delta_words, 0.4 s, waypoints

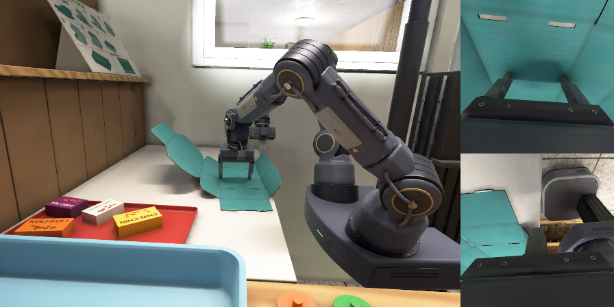R 150 284 1111, 1 91 -42, 100 0 4, 0. L 27 306 884, -1 95 32, -100 0 -3, 92. Base. Camera 323, 1 25 97, 100 -3 0

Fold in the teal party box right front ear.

R left 17 up 12 near 12 tipaway 0 open 1 L right 4 down 12 tipnear 1 open 1 B500500500
